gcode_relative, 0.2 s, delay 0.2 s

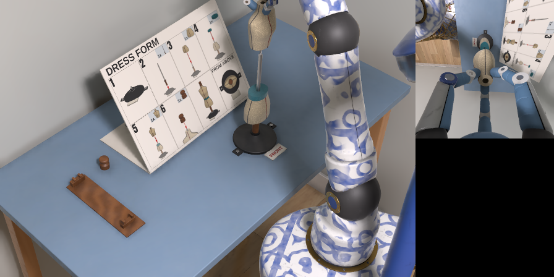R 365 -304 426, -1 1 -100, 66 -75 -1, 22, tips 0 -17 146, 17 10 146, -17 10 146. Base. Camera 7 972 1288, 26 -67 -70, -93 -36 0

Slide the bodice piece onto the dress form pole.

G91 G1 X-1.0 Y0.4 Z-3.8 A-0.1 B0.0 C-0.2 S7.3
